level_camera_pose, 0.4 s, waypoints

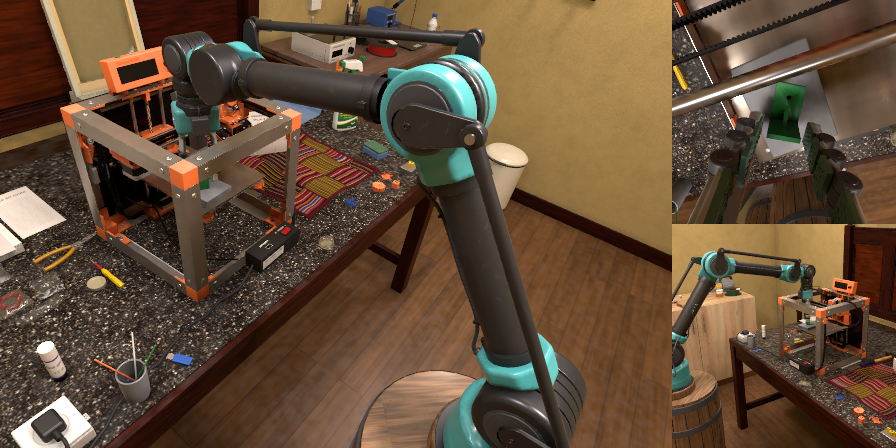R -229 539 789, 0 100 0, 90 0 44, 41. Camera 778, 8 63 77, 99 -12 0
R443635447500600500590500544041

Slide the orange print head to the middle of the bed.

R443634447500600500590500544046
